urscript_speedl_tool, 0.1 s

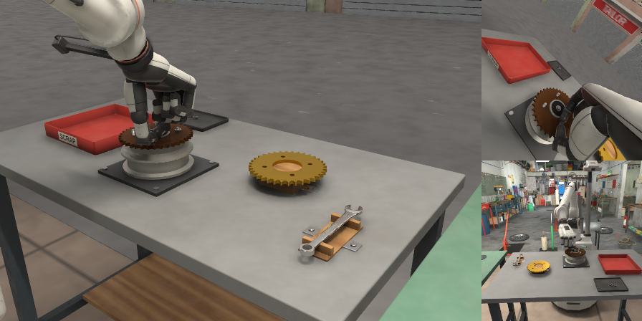R -169 328 873, 0 100 0, 35 0 94, 0, tips 25 52 154, 26 80 156, 9 64 89, -14 61 80, -31 59 72. Base. Camera 409, -1 39 92, 100 1 0

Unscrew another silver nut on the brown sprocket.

speedl(in_tool([-0.004, 0.000, -0.001, -0.01, 0.01, -0.65]), a=5)
rq_move(255)
set_thumb([0.000, 0.000, 0.000])
set_index([0.000, 0.000, 0.000])
set_middle([0.000, 0.000, 0.000])
set_ring([0.000, 0.000, 0.000])
set_little([0.000, 0.000, 0.000])
set_base([0.000, 0.000, 0.00])
